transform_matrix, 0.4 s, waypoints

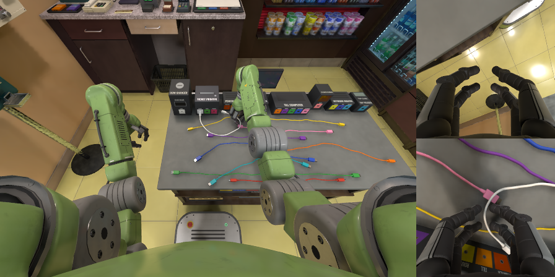R 625 -168 21, -8 -3 -100, -37 93 0, 13, tips 18 -14 147, 18 15 147, -18 15 147, -18 -15 147. L 452 311 80, -2 -3 -100, -87 50 0, 21, tips 18 18 147, 18 -18 146, -18 -18 147, -18 18 147. Base. Head 0 58. Camera 103 1 660, 53 0 -85, 0 -100 0
right matrix: -0.925 -0.373 -0.079 0.625 -0.372 0.928 -0.031 -0.168 0.085 0.001 -0.996 0.021; gripper: 0.013; thumb: 0.018 -0.014 0.147; index: 0.018 0.015 0.147; middle: -0.018 0.015 0.147; ring: -0.018 -0.015 0.147
left matrix: -0.501 -0.865 -0.018 0.452 -0.865 0.502 -0.032 0.311 0.036 0.000 -0.999 0.080; gripper: 0.021; thumb: 0.018 0.018 0.147; index: 0.018 -0.018 0.146; middle: -0.018 -0.018 0.147; ring: -0.018 0.018 0.147
base: 0.000 0.000 0.000
head: 0.000 1.012

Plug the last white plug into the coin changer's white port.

right matrix: -0.924 -0.373 -0.079 0.625 -0.372 0.928 -0.031 -0.168 0.085 0.001 -0.996 0.021; gripper: 0.000; thumb: 0.018 -0.006 0.147; index: 0.018 0.007 0.147; middle: -0.018 0.007 0.147; ring: -0.018 -0.007 0.147
left matrix: -0.501 -0.865 -0.018 0.452 -0.865 0.502 -0.031 0.311 0.036 0.000 -0.999 0.080; thumb: 0.018 0.019 0.146; index: 0.018 -0.019 0.146
head: -0.003 1.011
